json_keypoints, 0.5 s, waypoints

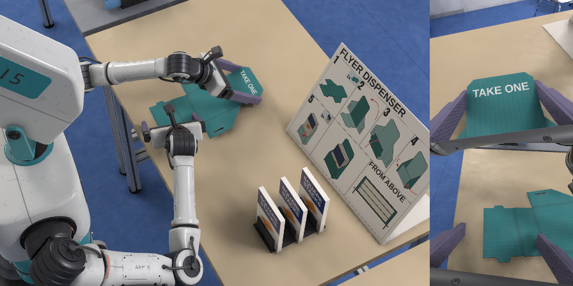R 440 217 20, 12 78 -61, 99 -17 -2, 128. L 689 248 30, 77 1 -64, 0 -100 -1, 116. Base. Camera 99 -971 1573, 22 55 -80, 92 -39 -1
{"right": {"points": [424.8, 122.9, 92.5, 366.7, 229.6, 21.0, 512.5, 204.5, 18.2]}, "left": {"points": [596.3, 246.9, 107.0, 688.8, 180.0, 29.7, 688.4, 315.7, 30.9]}, "base": [0.0, 0.0, 0.000]}

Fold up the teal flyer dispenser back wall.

{"right": {"points": [425.2, 123.0, 87.4, 365.8, 229.3, 16.5, 511.4, 203.5, 10.2]}, "left": {"points": [560.6, 247.3, 177.7, 652.8, 180.3, 100.8, 652.8, 314.5, 100.9]}, "base": [0.4, 0.1, 0.000]}
